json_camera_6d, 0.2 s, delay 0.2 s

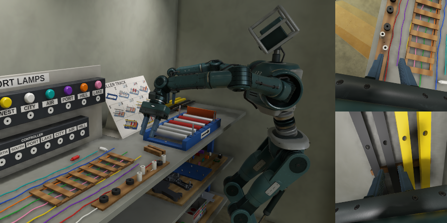R 21 -67 2056, -4 96 27, -86 -17 48, 30. L -80 85 1147, -30 93 -20, -86 -17 49, 34. Base. Camera 1365, 4 -96 -27
{"right": {"position": [0.021, -0.067, 2.056], "rotation": [-0.503, 0.210, -0.838, -0.863, -0.167, 0.476], "gripper": 0.030}, "left": {"position": [-0.080, 0.085, 1.147], "rotation": [-0.418, -0.320, -0.850, -0.857, -0.172, 0.486], "gripper": 0.034}, "base": [0.000, 0.000, 0.000]}

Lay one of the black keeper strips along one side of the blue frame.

{"right": {"position": [0.031, -0.052, 2.079], "rotation": [-0.503, 0.210, -0.838, -0.863, -0.167, 0.476], "gripper": 0.030}, "left": {"position": [-0.080, 0.085, 1.147], "rotation": [-0.418, -0.320, -0.850, -0.857, -0.172, 0.486], "gripper": 0.034}, "base": [0.000, 0.000, 0.000]}
